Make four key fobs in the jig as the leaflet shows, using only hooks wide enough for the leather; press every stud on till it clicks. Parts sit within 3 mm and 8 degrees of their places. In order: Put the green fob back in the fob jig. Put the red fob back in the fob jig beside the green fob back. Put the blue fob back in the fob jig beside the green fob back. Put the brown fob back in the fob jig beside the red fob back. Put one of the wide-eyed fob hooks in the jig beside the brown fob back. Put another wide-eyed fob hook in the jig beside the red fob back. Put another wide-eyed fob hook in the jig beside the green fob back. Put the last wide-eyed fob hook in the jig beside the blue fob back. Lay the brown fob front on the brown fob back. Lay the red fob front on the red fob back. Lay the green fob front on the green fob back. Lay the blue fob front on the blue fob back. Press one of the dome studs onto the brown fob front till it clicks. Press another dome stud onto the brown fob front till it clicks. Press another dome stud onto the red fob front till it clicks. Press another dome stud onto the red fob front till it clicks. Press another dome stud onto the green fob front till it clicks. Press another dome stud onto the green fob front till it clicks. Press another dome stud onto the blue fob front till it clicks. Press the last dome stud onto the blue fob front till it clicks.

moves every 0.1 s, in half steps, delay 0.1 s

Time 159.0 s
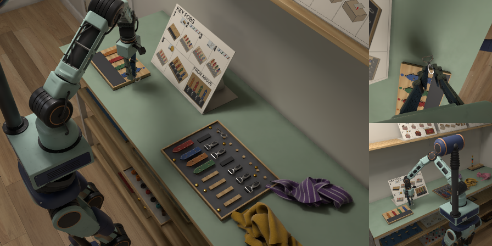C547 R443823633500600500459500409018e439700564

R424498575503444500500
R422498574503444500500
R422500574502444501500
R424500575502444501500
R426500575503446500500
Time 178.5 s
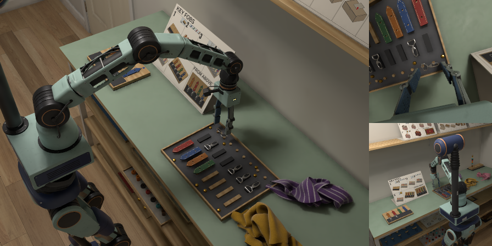C547 R539827558495599487449508585066e469718540

R500522497
R500524497
R500520497
R500514497
hold
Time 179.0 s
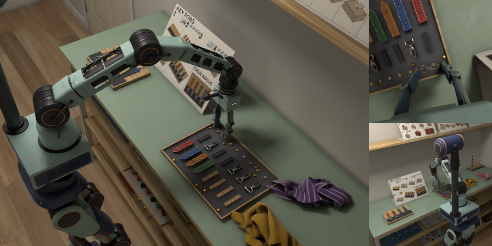C547 R539832557495599487449508585066e470721540

R498502499
R500502500
R500502500500500500487
hold
hold
hold
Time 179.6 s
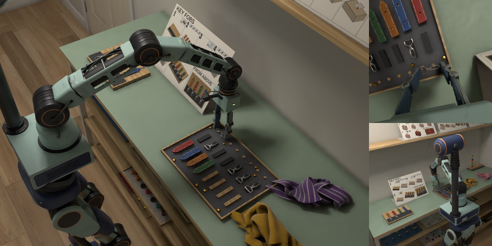C547 R539833557495599488449508585059e471721540

hold
hold
R501492498
R501482498
R500466500
R499458502
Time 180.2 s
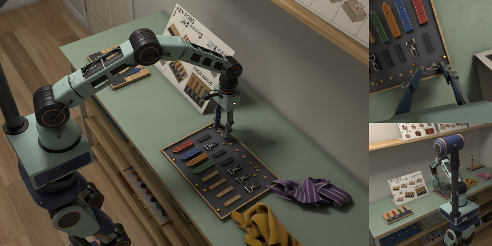C547 R539830557495599487449508585059e470720540

R499462502
R502472501
R500486500
hold
R500500500
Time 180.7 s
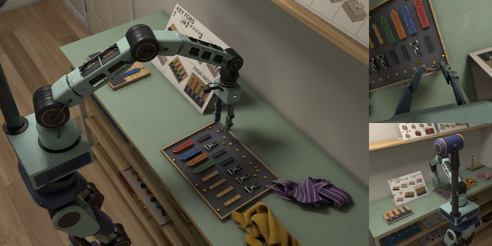C547 R539823557495599487449508585059e468716539

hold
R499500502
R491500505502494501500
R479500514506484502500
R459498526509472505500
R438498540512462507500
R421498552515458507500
